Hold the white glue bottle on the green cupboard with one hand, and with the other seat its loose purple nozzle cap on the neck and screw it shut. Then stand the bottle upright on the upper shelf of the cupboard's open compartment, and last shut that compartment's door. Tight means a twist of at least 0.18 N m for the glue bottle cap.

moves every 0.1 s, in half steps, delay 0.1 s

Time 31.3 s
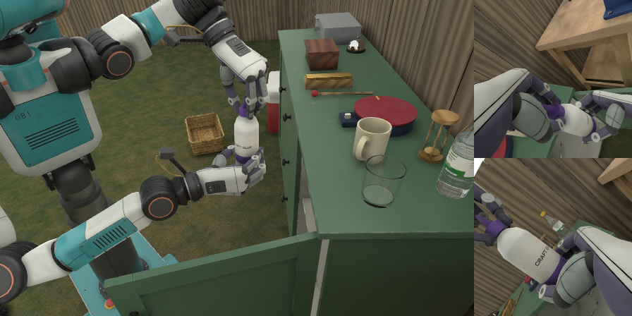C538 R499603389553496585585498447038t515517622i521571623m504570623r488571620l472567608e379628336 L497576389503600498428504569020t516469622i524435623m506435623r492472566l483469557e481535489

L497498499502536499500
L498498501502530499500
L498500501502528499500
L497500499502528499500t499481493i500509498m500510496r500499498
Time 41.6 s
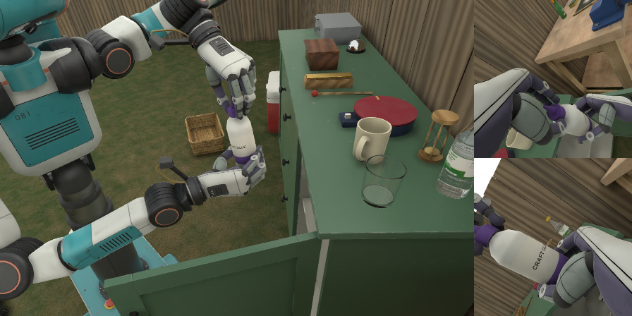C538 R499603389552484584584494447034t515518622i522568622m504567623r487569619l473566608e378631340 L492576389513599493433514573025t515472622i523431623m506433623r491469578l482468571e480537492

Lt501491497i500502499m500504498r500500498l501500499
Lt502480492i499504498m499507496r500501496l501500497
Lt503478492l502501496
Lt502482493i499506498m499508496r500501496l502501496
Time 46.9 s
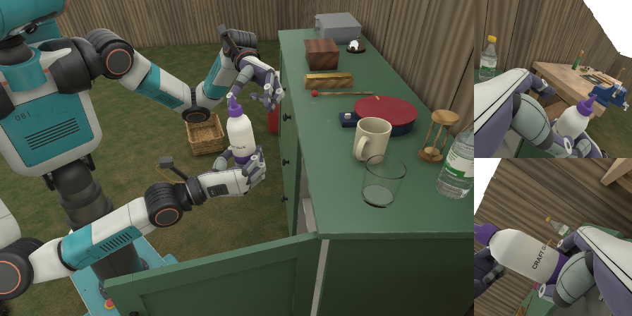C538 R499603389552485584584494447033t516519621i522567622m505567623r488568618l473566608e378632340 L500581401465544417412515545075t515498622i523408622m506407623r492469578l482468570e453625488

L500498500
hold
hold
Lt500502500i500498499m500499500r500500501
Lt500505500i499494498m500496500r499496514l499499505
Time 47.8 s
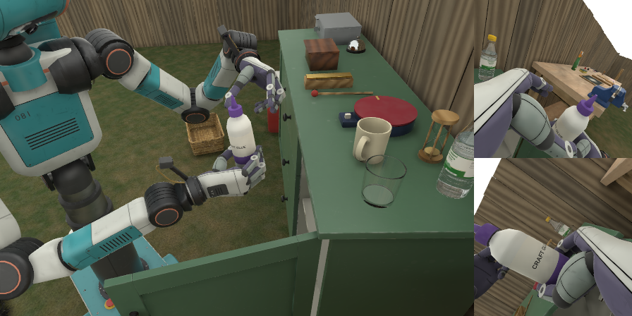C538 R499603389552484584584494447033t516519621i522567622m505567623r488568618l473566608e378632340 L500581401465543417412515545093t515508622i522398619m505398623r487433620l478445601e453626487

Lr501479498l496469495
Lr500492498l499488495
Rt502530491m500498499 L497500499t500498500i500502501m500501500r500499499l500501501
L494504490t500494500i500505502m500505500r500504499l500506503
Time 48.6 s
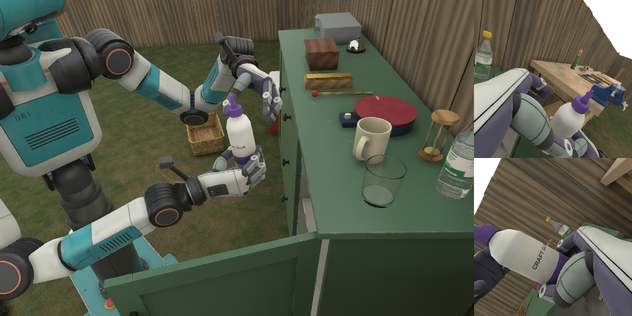C538 R499603389552484584584494447033t515519621i522567622m505566622r488568618l473566608e378632340 L498583396465543417412515545080t515500622i521405622m504405623r487406620l472408603e452627486

L486514469t501484500i500507501m500505500r500503500l500502501
L486514471t500500499i500503501m500502500l500501500
L486514471t500502500i500504501m500500499
L488512475t499504500i500499500m500501500
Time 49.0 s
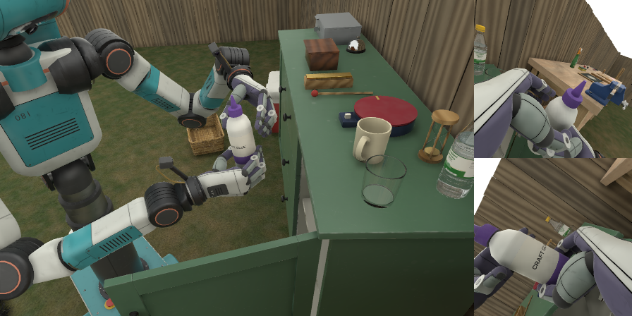C538 R499603389552484584584494447033t515519621i522567622m505566622r488568618l473566608e378632340 L495587389465543417412515545066t515491622i521411623m504410623r488410620l472410604e451629484

L490510480t500501500i500499500
L494504490
hold
L500500500
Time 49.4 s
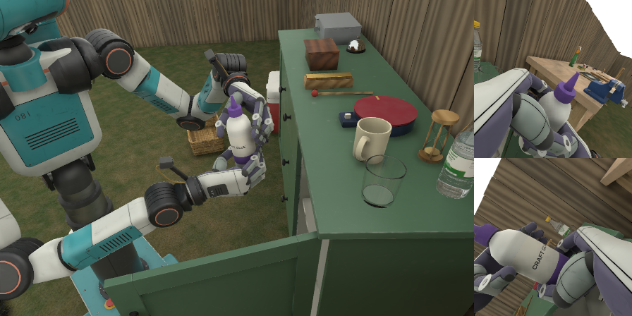C538 R499603389552484584584494447033t515519621i522567622m505566622r488568618l473566608e378632340 L493588386465543417412515545068t515494622i521411623m504411623r488410620l472410604e451630483

Lt500499500i500501500m500502500r500501500l500501500
Lt500495500i500505500m500505500r500504500l500504501
Lt500492500i500508500m500508500r500508500l500507502
Lt500489500i500510500m500510500r500510500
Li500511500m500511500r500511500l501505502
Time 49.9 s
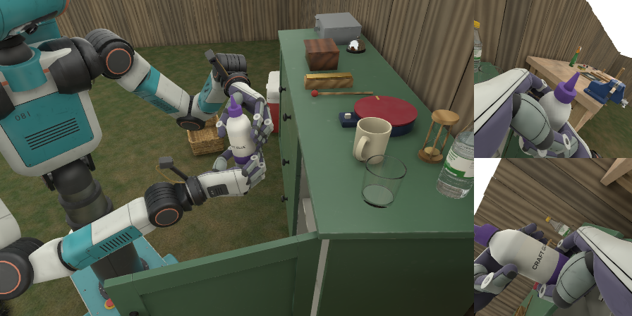C538 R499603389552484584584494447033t515519621i522567622m505566622r488568618l473566608e378632340 L493589386465543417412515545059t515490622i521416623m504415623r488414620l472413605e451630483

Rt504531491 Lt500494500i500511500m500511500r500511500l501506502
Lt500503500i500511500m500511500r500511500l500507502
Lt500501499i500501500m500501499r500501500l500509501
Lt501486497i499504499m500501498r500503499l500507501
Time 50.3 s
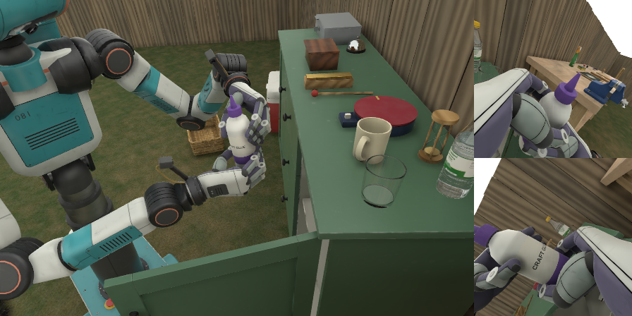C538 R499603389552485584584494447033t515518622i522567622m505566622r488569618l473566608e378632340 L494589386465543417412515545043t515485622i521427623m504427624r487426620l472421607e451630482

Lt503472493i499508498m500503498r500504499
Lt503472493i499512498m500507498
Lt502472492i500516497m500511498l500501500
Lt502472492i500517497m500512498l500504500
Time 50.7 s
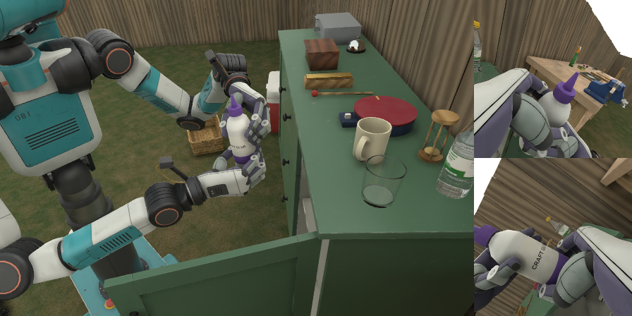C538 R499603389552485584584494447033t515519622i522567622m505566622r488568618l473566608e378632340 L493589386465543417412515545040t516482621i521428623m504426623r487425620l472428608e451630482

Lt502471491l500505500
Lt502470491
R500498500 Li499514497l501498500
hold
hold
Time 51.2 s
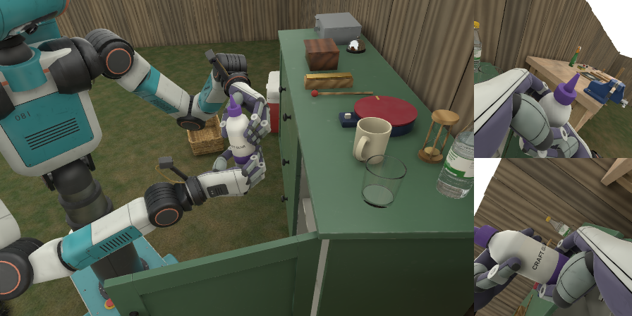C538 R499603389552485584584494447033t515519622i522567622m505566622r488568618l473566608e378631340 L493589386465543417412515545039t515483622i521430623m504428623r487426620l472430608e451630482

Li500514497r501505499l500498500
Rt505527493i498486497r500495499l499502500
Rt502511498i499494499m500499500r500498499l500501500
Rt500499500i501500500m500501500r500501500l501500500
Ri501500500l501500500
Ri501501500r500501500
R498500501t501500500i500501500m500502500r500501500l500502500
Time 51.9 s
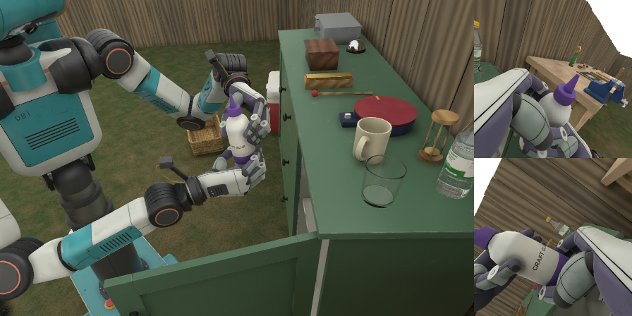C538 R499603389552484584584494447036t514516622i522568622m505567622r488569618l473567608e378631340 L493589386465543417412515545039t515483622i521430623m504428623r488426620l473428608e451630483

Rt501499500i500502500m500503500r500503500l500503500
Rt501495499i500507500m500508500r500507501l500507499
Rt501493499i499512500m500513500r500511501l500509499
Rt500492500i499514501m500515501r500513501l500512498
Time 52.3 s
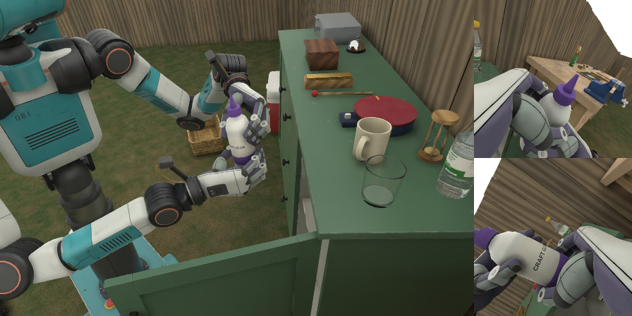C538 R499603389552484584584494447045t515513621i522574623m505573622r488575619l473572608e378632340 L493589386465543417412515545039t515483622i521431623m504428623r488426620l473428608e451630482

Rt500492500i499514500m500514500r500513500l500515497
Rt500494500i500510499m500510500r500510500l500512497
Rt500497500r500506500l499509497
Rr500503500
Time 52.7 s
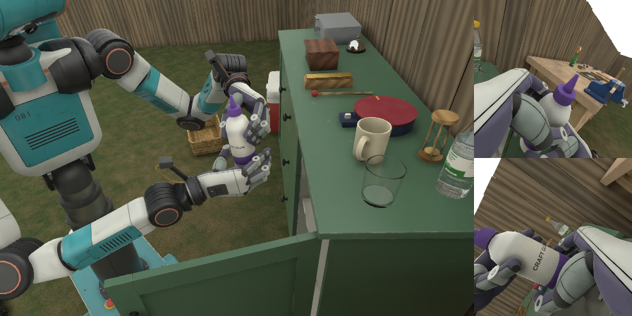C538 R499603389552485584584494447070t515504621i521590623m504589623r488589619l473588604e378632340 L493589386465543417412515545039t515483622i521431623m504428623r488426620l473428608e451630482

Rt500500501
R490500487
R480504467
R464508443
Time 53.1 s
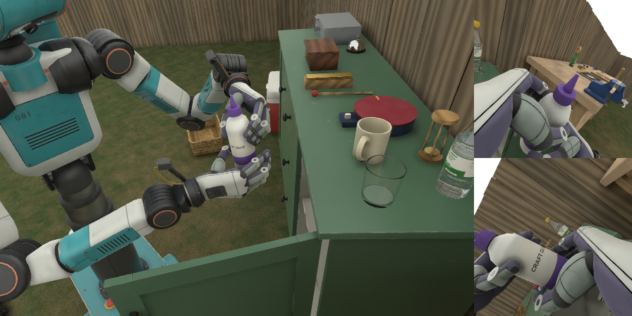C538 R497603387552485584584494447072t515504622i521591622m504590623r488591619l472591603e377631339 L493589386465543417412515545039t515483622i521431623m504428623r488426620l473428608e451630482

R452508429
R441504422 L502510510500494500500
R434496421 L508528520501486502500
R427488426 L513548532500478504500
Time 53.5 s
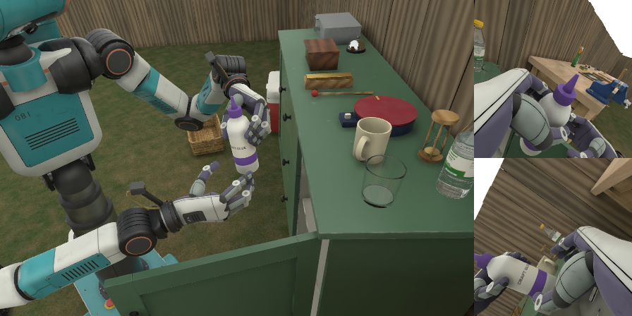C538 R486604371552485584584494446072t515504622i521591622m504590623r488591619l472591603e366627325 L494591387468543416410514542039t515483622i521431623m504428623r488426620l473428608e449631483

R426482428 L516566539500472504500
R425480431 L518576545500468504500
R425480431 L519578548500466504500
R425480431 L519580548501464504500
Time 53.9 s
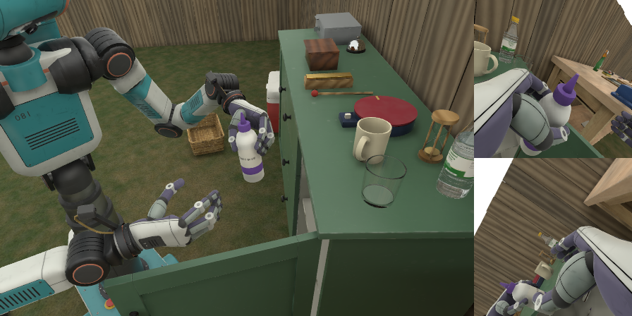C538 R470601355552485584584494446072t515504622i521591622m504590623r488591619l472591603e349616310 L499606396485542410403511521039t515483622i521431623m504428623r488426620l473428608e431637484

R425478431 L521580548501464504500
R425480431 L520580546500466504500e417504492
R426480433 L520580546500466504500e433490516
R433482441 L519580548500464506500e444486520
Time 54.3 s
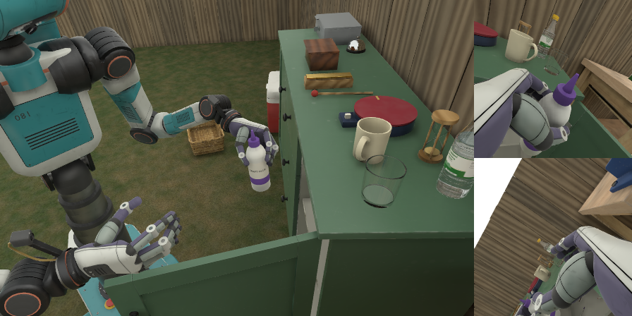C538 R453597340552485584584494446072t515504622i521591622m504590623r488591619l472591603e332598299 L504624406509542409400508494039t515483622i521431623m504428623r488426620l473428608e410640482

R442484448 L519580546500464506500e452490509
R458488461 L520580546500464504500e458496491
R473492474 L522578545500464504500e457510463
R486496486 L522578545500464504500e457522431
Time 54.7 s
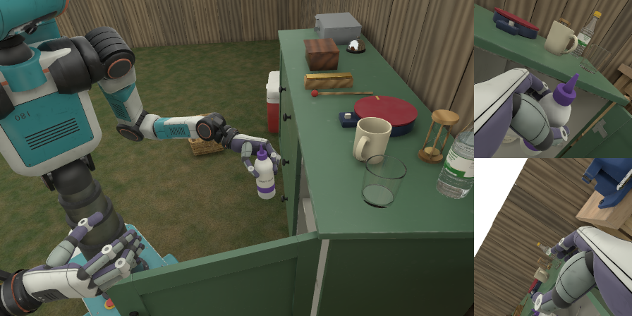C538 R442594329552485584584494447072t515504622i521591622m504590623r488591619l472591603e320585297 L510642417531542415406504468039t515483622i521431623m504428623r488426620l473428608e399638484

L524580544501466504500e464524422
L528584538502468506500e487520434
L536584531500470506500e507520448
L546582518500474504500e527520455
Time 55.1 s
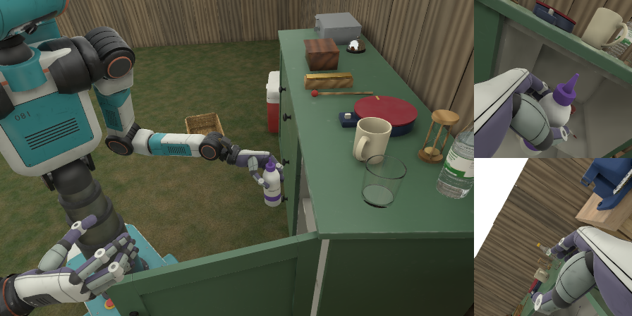C538 R441593328552485584584494447072t515504622i521591622m504590623r488591619l472591603e318584297 L516661426550544425416501445039t515483622i521431623m504428623r488426620l473428608e392642470

L552582507501480502500e543520457
L561574502501484502500e556518458
L566566499501488502500
L568552499501492502500
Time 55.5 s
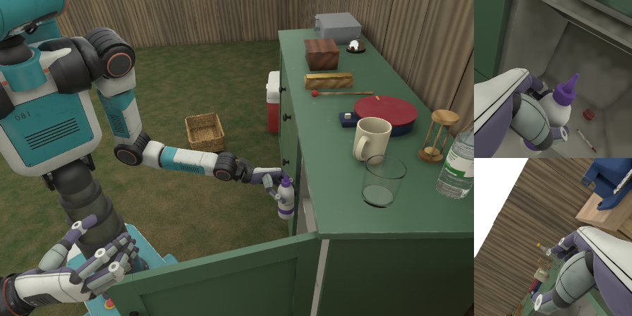C538 R441593328552485584584494447072t515504622i521591622m504590623r488591619l472591603e318584297 L529679428559544433425500434039t515483622i521431622m504428623r488426620l473428608e401646461

L566542499501494502500t501469491i500512498m501510497r500504499l500499500
L566532499
R498498501 L568528499
L569524500
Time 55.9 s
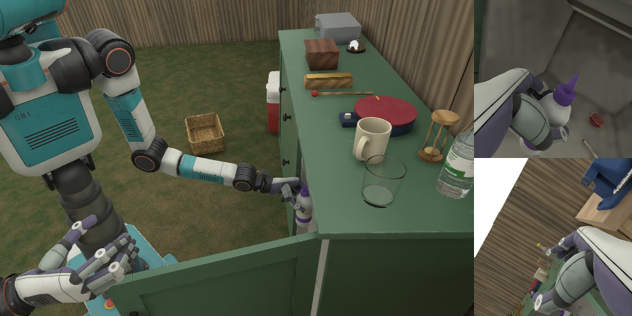C538 R441593328552485584584494447072t515504622i521591622m504590623r488591619l472591603e318584297 L544688427561545435427499432039t515483622i521430623m504428623r487426620l473427608e417648454

L566522499
L556522499
L541522501
L522524502
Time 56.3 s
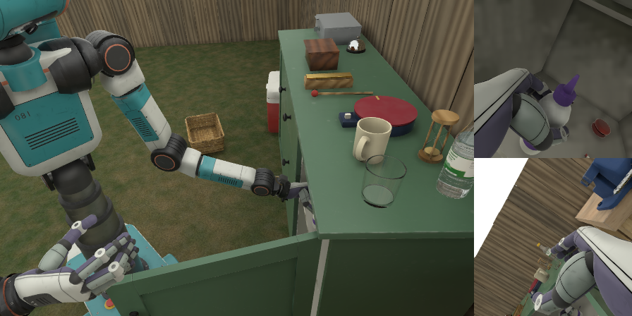C538 R441593328552485584584494447072t515504622i521591622m504590623r488591619l472591603e318584297 L558694427561545435427499431039t514483622i521430623m504428623r487426619l473427608e433646451

L506522500
L500514500
hold
hold
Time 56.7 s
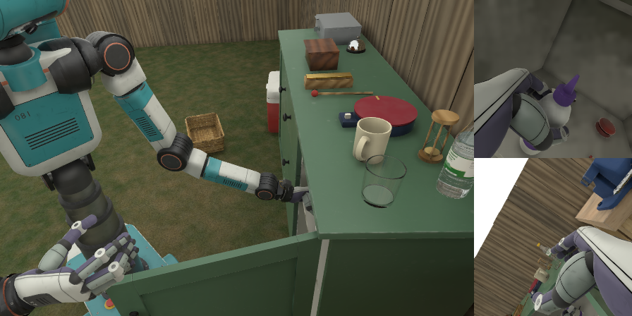C538 R441593328552485584584494447072t515504622i521591622m504590623r488591619l472591603e318584297 L560699427561545435427499431039t514483622i521430623m504428623r487426619l473427608e439645449

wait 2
L500502500t503469490r500504499
L500508500
L500508500
L499508498
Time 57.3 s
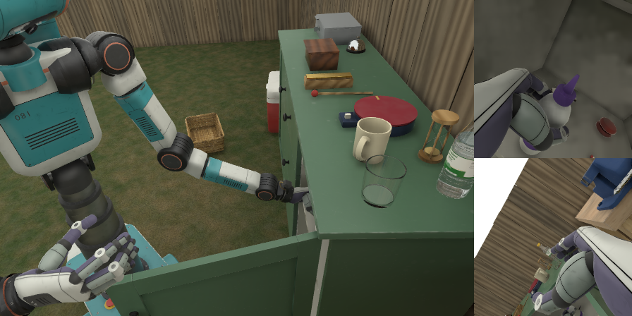C538 R441593328552485584584494447072t515504622i521591622m504590623r488591619l472591603e318584297 L560700427561545435427499431039t515483622i521430623m504428623r487426619l473427608e440644449

L499508498
L500512500
hold
L500500500500500500500
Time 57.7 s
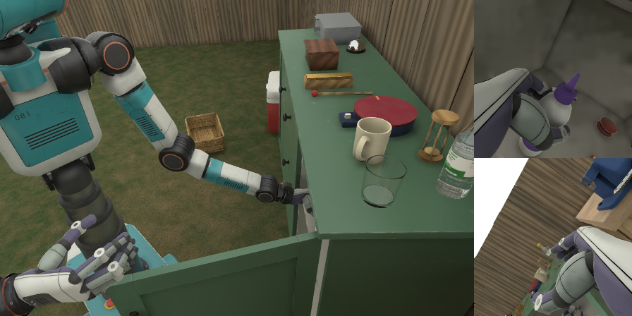C538 R441593328552485584584494447072t515504622i521591622m504590623r488591619l472591603e318584297 L560701427561544435427500431039t517483622i521430623m505429623r487426619l473427608e441644448

L496500501501500502500
hold
Lt500470491i499513497r500502500
hold
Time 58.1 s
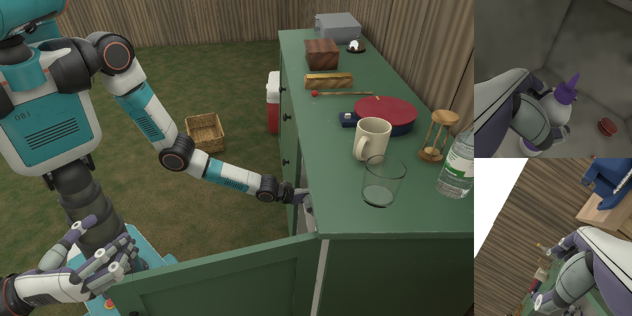C538 R441593328552485584584494447072t515504622i521591622m504590623r488591619l472591603e318584297 L560701427561545435427500431039t517483622i521430623m505429623r487426619l473427608e441644448

hold
Lt499473492i500511498m500509497
Lt499487497i500505499m500504499r500501500
Lt500501500i500499500m500499500r500499500
Ll500499500
Lm500499500r500499500
Lt499500500i500499500m500499500r500499500l500498500
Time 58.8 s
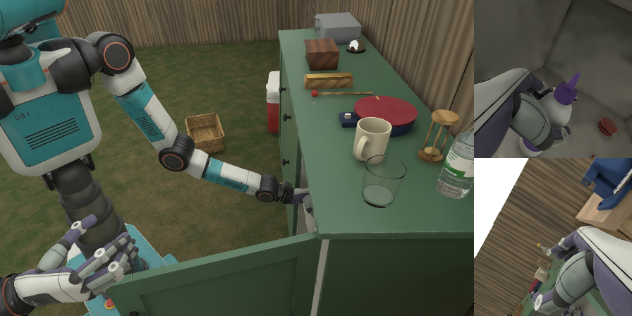C538 R441593328552485584584494447072t515504622i521591622m504590623r488591619l472591603e318584297 L560701427561545435427500431043t517486622i521429623m505427623r487425619l473427608e440644448

Lt499501500i500498500m500498500r500498500l500497500
Lt499504499i500494500m500494500r500494500l500494499
Lt499506499i500490500m500491500r500491500l500492498
Lt499507500i500488501m500489500r500489500l500492498
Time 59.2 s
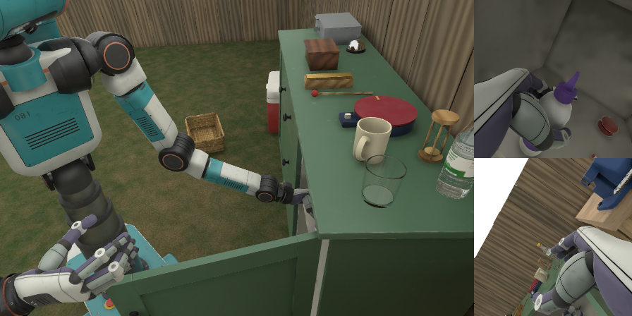C538 R441593328552485584584494447072t515504622i521591622m504590623r488591619l472591603e318584297 L560701427561545435427499431050t516488622i521424623m504423623r487421619l473422607e441644448

Lt499507500i500491500m500489499r500489500l500492498
Lt499506500i500490499m500490499r500491500l500492498
Lt500503500m500494500r501495500l499493497
hold
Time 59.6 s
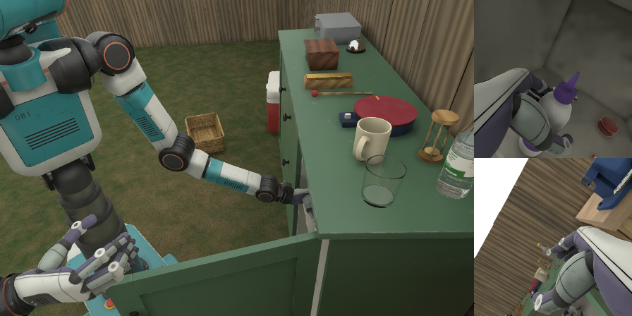C538 R441593328552485584584494447072t515504622i521591622m504590623r488591619l472591603e318584297 L560701427561545435427499431072t515497622i521411623m504409622r487408619l473411604e441644448

Rt500502500i500499500m500499500r500499500 L498498501
R507502501495500504500t500505499i500496500m500496500r500496500l500497501 L486494508
R518508501490502508500t500506499i500494500m500495500r500495500l500496501 L469486519
R531514503482502514500t500504500i500492500m500495500r500495500 L448474532
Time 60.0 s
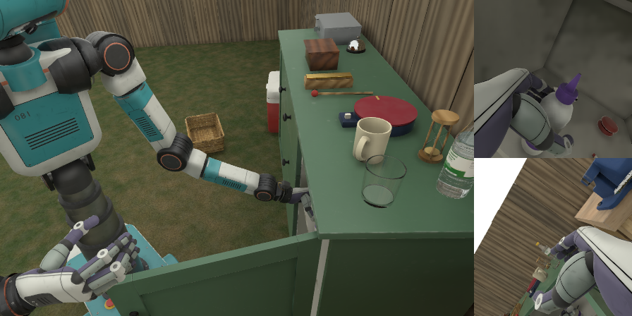C538 R442594328552488584584494447066t515507622i521588623m504588623r488589619l472590604e318583297 L558700428561545435427499431074t515497622i521408622m504408623r488407619l472408603e439645449

R545518504475502519500t500503500i500492500m499495500r500495500l500499500 L430464541498500501500
R551522503472504522500i500492500m499495500r500495500l500502500 L418456537
R553524503470504523500t500502500i500493500m500495500r500495500l500505498e552462484 L412448527
R553522503470504523500t500502500i500495500m500495500r500495500l500506498e561454484 L410444519
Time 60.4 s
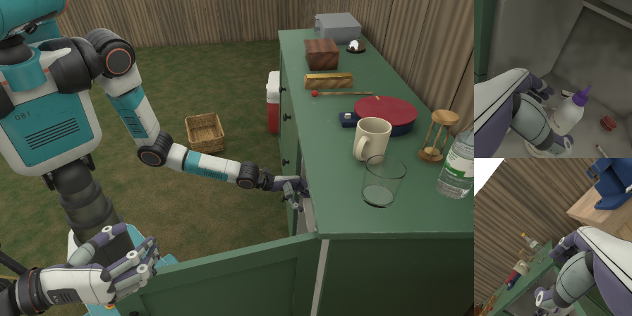C538 R452599329554511583584496446054t515511622i521578623m504582623r488583619l472589604e326579294 L542691436561546435427499431074t515497622i521408622m504408623r488407619l472408603e420647459

R553522504470506523500t500503500i500495500m500495500r500495500e562454488 L410444519
R554524506470506523500t500504500m500495500r500495500 L414446528
R554524506470504523500t500504500i500497500m500495500r500495500 L418450543
R554524506470504523500t499504500i500497500m500495500r500495500 L430458562
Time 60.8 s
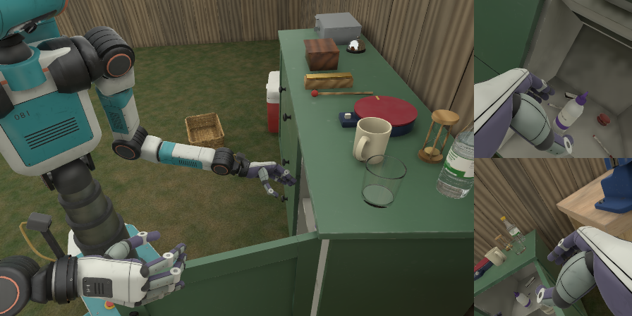C538 R464606329553538576583498444045t516514622i521572623m504576623r488577619l472594602e340570291 L522679442561545435428499431074t515497622i521408622m504408623r488407619l472408603e398644466

R554524506470504523500m500495500r500495500 L444466581
R554524506470504523500t500503500i500497500m500495500r500495500 L460474594
R556524506470504523500t500503500m500495500r500495500 L473482599
R555540508470504523500t500503500i500498500m500495500r500495500 L479488603
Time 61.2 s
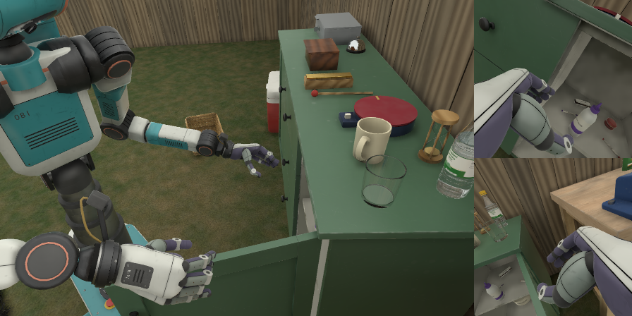C538 R476613330546562564581500442036t515518622i521569623m504569623r488570619l472594602e357559293 L511672460561545435427499431074t515497622i521408622m504408623r488407619l472408603e386635482

R551560508471504520500t500504500i500497500m500495500r500495500e589488529 L482490606
R535580507480502514500t500504500m500495500r500495500e567524523 L485490597
R517594506488502509500t500504500i500497500m500495500r500495500e538560513 L485492581
R504594505t500504500i500497500m500495500r500495500e517578506 L488492561
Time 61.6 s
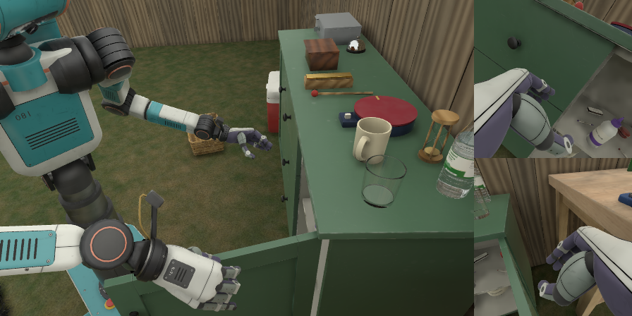C538 R485628331537578550580500441027t515522622i521566623m504563623r488564619l472594602e375557298 L507670482561545435427499431074t515497622i521408622m504408623r488407619l472408603e385622500

R500582504t500504500i500497500m500495500r500495500e504574505 L491494542
R496560506t500504500i500497500m500495500r500495500 L495496526
R500538504t500504500i500497500m500495500r500495500 L496498512
R501526502t500504500i500497499m500495500r500495500 L499500503
